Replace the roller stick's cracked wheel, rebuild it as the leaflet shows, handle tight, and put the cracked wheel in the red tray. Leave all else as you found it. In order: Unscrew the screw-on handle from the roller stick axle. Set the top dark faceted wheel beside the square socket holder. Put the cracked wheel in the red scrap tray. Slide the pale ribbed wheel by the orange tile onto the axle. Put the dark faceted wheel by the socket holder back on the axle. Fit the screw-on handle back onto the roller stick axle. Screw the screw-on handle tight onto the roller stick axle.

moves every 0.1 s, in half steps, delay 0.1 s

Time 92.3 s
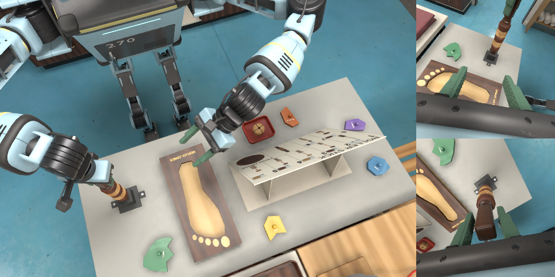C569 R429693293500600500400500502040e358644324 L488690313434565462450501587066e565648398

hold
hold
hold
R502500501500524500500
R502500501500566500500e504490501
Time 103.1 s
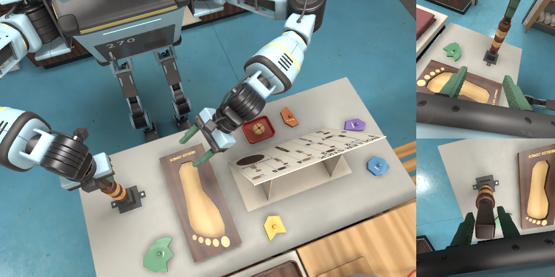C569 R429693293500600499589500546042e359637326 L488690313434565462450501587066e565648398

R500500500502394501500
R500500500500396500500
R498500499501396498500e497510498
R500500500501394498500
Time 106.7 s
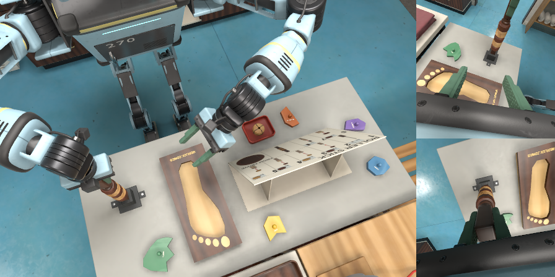C569 R429694294500600500597500525025e359636326 L488690313434565462450501587066e565648398

R500500500499606502500
R500500500499606502500e505480506
R500500500499606502500
R498500499499604502500
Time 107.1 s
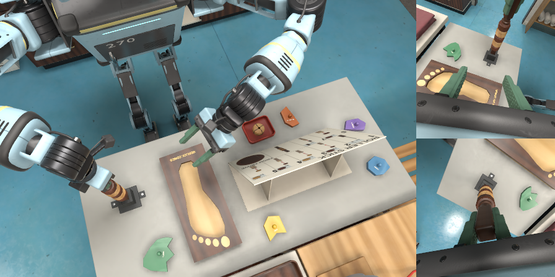C569 R429694293500600500586500449025e360633327 L488690313434565462450501587066e565647398

R498500499499604502500
R498500499499606502500e506478509
R500500500499598502500
R499500502499562502500
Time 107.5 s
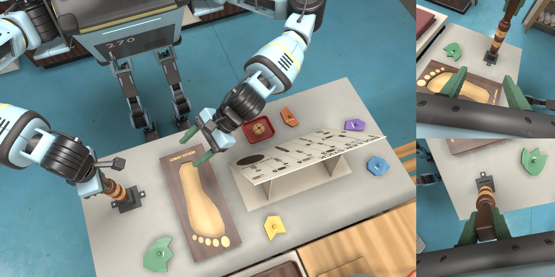C569 R429694293500600500525500403025e361629328 L488690313434565462450500587066e565647398

R500500500499522502500
R498500499
hold
R498500499500500500517
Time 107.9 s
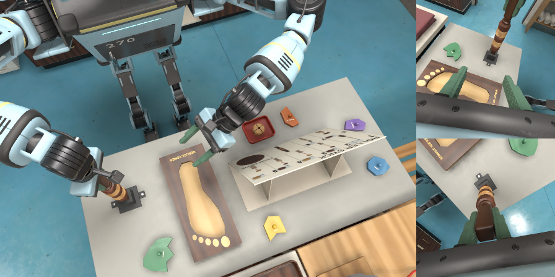C569 R430694293500600499498499400025e362628329 L488690313434565462450501587066e565647398

hold
hold
hold
R500500500499494502500
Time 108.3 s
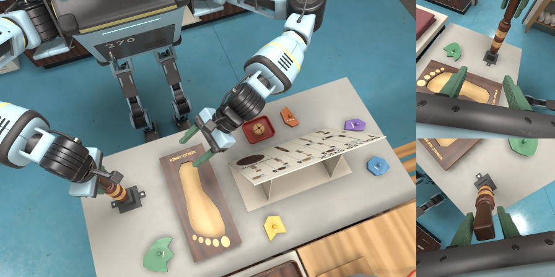C569 R429694293500600500497500400042e362628329 L488690313434565462450501587066e565647398

R500500500500456500500
R500500500500416500500
R500500500500398500500
R502500501500396500500e496514495
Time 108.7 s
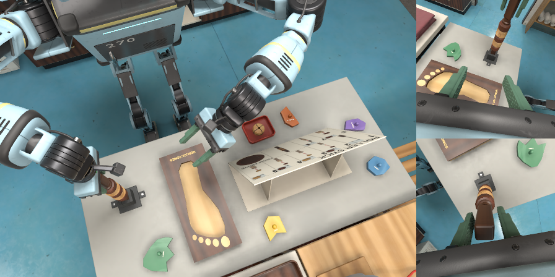C569 R429694293500600499529499404042e361629328 L488690313434565462450501587066e565647398

R500500500502396501500
R500500500500394500500
R500502500500394500500
R500500500500402500500e494510498
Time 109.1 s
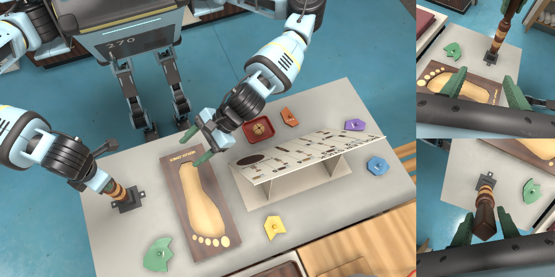C569 R429694293500600499588500452042e360633327 L488690313434565462450501587066e565648398

R500500500500438500500
hold
hold
R500500500500500500473
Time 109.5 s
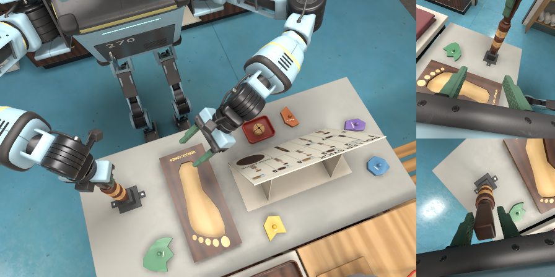C569 R429694293500600499600500497042e360635327 L488690313434565462450501587066e565647398

hold
hold
hold
R500500500500508500500
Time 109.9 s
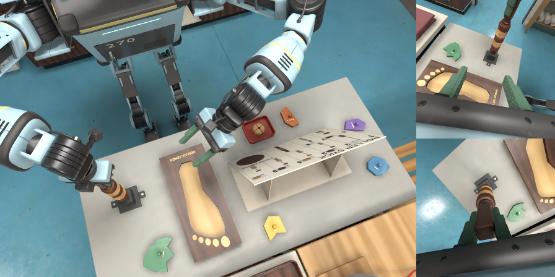C569 R429694293500600499600500498025e360635327 L488690313434565462450501587066e565648398

R500500500500546500500
R500500500500584500500
R500500500500602500500e509482504
R500500500500600500500
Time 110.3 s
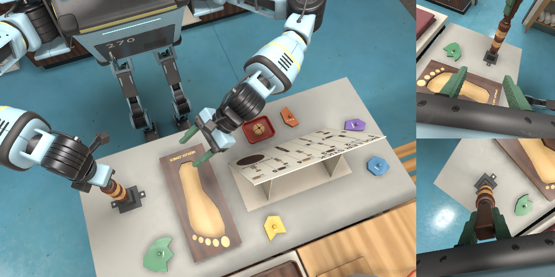C569 R429694293500600499594500466025e360634327 L488690313434565462450501587066e565648398

R500500500500564500500
R500500500500524500500
hold
hold
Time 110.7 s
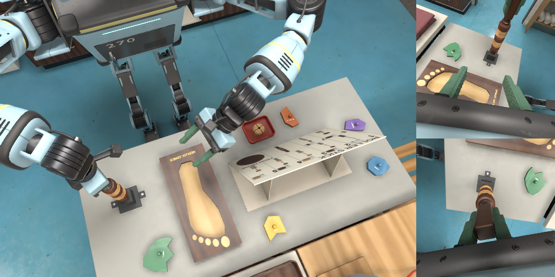C569 R429694293500600499568500426025e361631328 L488690313434565462450501587066e565648398

R500500500500508500500
R500500500500516500500
R500500500500520500500
R500500500500520500500
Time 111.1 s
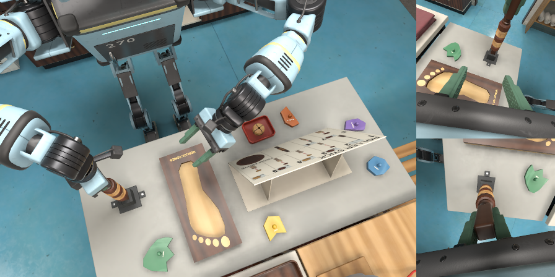C569 R429694293500600499563500423025e361631328 L488690313434565462450501587066e565648398

R501500498500522500500
R501500498500522500500
R500500500500522500500
R502500501500520500500
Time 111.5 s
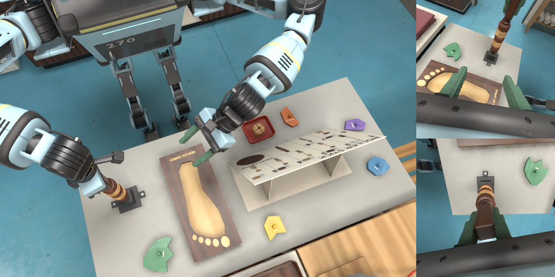C569 R429694293500600500551500414025e361631328 L488690313434565462450501587066e565648398

R500500500500520500500
R501500498500522500500
R501500498500518500500
R501500498500512500500
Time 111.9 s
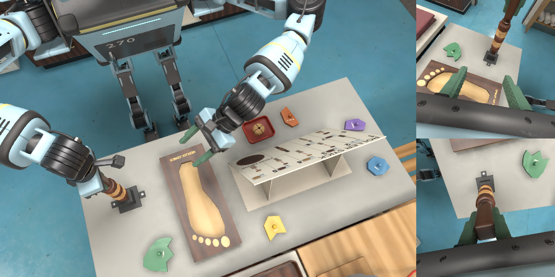C569 R429694293500600500538500408025e361630328 L488690313434565462450501587066e565648398

R500500500500508500500
R500500500500508500500
R500500500500508500500
R501500498500508500500
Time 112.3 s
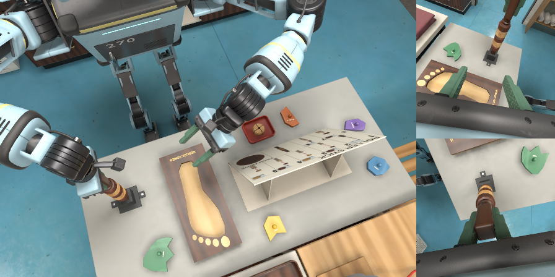C569 R429694293500600500532500405025e361630328 L488690313434565462450501587066e565648398

R501500498500510500500
R500500500500500500500
hold
hold
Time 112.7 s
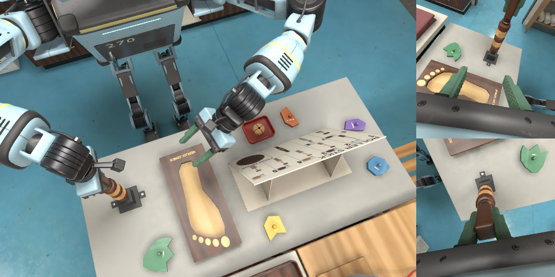C569 R429694293500600499531500405025e361630328 L488690313434565462450501587066e565648398

hold
hold
R500500500500500500527
hold
hold
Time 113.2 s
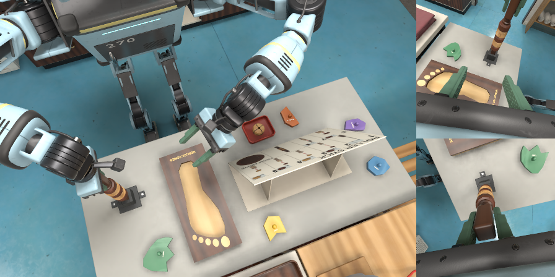C569 R429694293500600499532499405036e361630328 L488690313434565462450501587066e565648398

hold
R500496500
R500476500
R500452500
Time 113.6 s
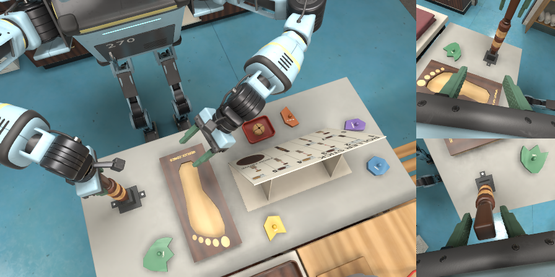C569 R429693293500600500531500405052e361630328 L488690313434565462450501587066e565648398

R500432500
R497426500500500500528
R486438502500504500500
R467458508500508500500
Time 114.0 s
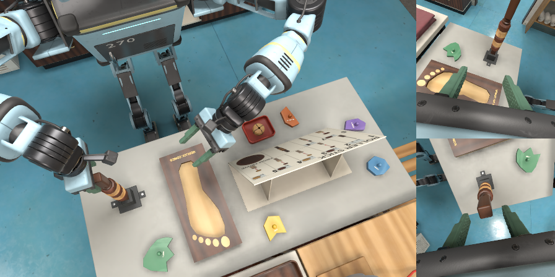C569 R429679294500600499531499405066e361625330 L488690313434564462450501587066e565648398

R436476512500514500500
R412490517502520501500
R407496517502522501500e418522523
R416498515500518500500
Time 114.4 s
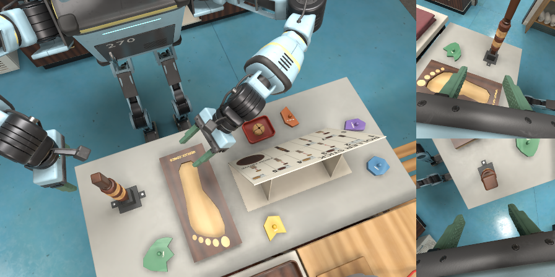C569 R414675296500600500520500402080e350624335 L488690313434564462450501587066e565648398

R439498512500514500500
R462496507500510500500
R483498502
hold
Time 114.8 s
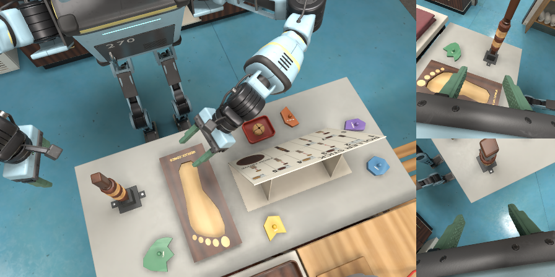C569 R402674298500600499510499401080e337628339 L488690313434564462450501587066e565648398

hold
hold
hold
hold
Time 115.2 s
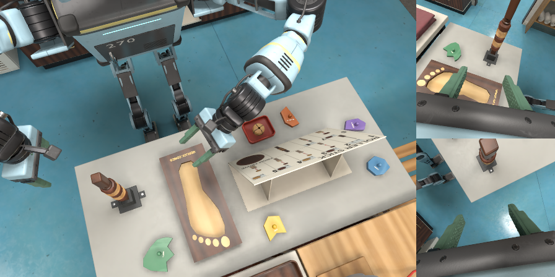C569 R402674298500600499510499401080e337628339 L488690313434565462450501587066e565648398

hold
hold
hold
hold
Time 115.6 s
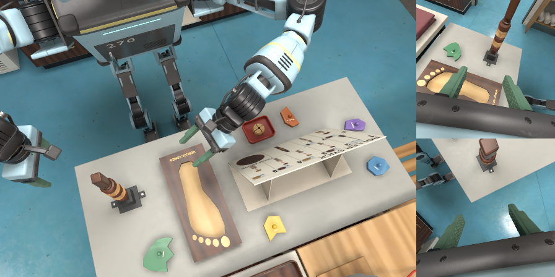C569 R402674298500600500510500401080e337628339 L488690313434565462450501587066e565648398

done
